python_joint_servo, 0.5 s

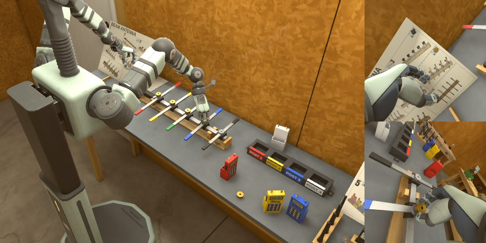R joints 116 -7 11 78 57 -52 95, 493 -257 93, 1 0 -100, -56 -83 -1, 20, tips 12 23 104, 20 55 105, 5 55 105, -9 36 47. L joints 148 17 -4 118 2 8 -17, 515 280 166, -1 0 -100, -100 -1 1, 37, tips 13 -14 104, 20 -64 106, 5 -64 105, -9 -34 56. Torso joints 782. Base. Camera -380 -960 1031, 55 53 -65, 68 -73 -2
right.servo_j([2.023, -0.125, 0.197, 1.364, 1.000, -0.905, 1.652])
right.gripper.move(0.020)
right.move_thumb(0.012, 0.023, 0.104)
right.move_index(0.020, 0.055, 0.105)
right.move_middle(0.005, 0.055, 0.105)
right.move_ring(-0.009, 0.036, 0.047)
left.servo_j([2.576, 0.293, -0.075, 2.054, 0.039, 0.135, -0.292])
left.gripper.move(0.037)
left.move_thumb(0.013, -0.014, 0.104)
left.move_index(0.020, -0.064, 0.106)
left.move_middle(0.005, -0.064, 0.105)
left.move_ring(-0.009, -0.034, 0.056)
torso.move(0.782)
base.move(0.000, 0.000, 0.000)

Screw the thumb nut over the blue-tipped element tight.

right.servo_j([1.867, -0.100, 0.108, 1.024, 1.131, -1.315, 1.821])
right.gripper.move(0.022)
right.move_thumb(0.013, 0.022, 0.104)
right.move_index(0.020, 0.056, 0.105)
right.move_ring(-0.008, 0.036, 0.047)
left.servo_j([2.578, 0.294, -0.076, 2.055, 0.039, 0.135, -0.293])
left.gripper.move(0.036)
left.move_thumb(0.013, -0.015, 0.105)
left.move_middle(0.005, -0.064, 0.106)
